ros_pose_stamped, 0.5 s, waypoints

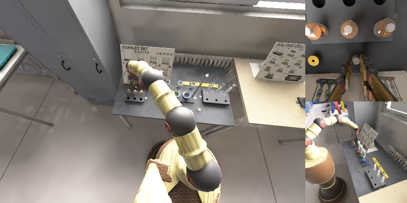R 580 547 758, 0 0 -100, -19 98 0, 19. Base. Camera 37 217 1736, 40 12 -91, 29 -96 0
pose: {position: {x: 0.5799, y: 0.5473, z: 0.7582}, orientation: {x: 0.096, y: -0.995, z: 0.001, w: 0.000}}
gripper: {position: 0.0186}
base: {forward: 0.0000, left: 0.0000, turn_left: 0.000}

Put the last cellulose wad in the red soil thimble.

pose: {position: {x: 0.6469, y: 0.4378, z: 0.9028}, orientation: {x: 0.096, y: -0.995, z: 0.000, w: -0.001}}
gripper: {position: 0.0149}
base: {forward: -0.0001, left: 0.0001, turn_left: 0.000}
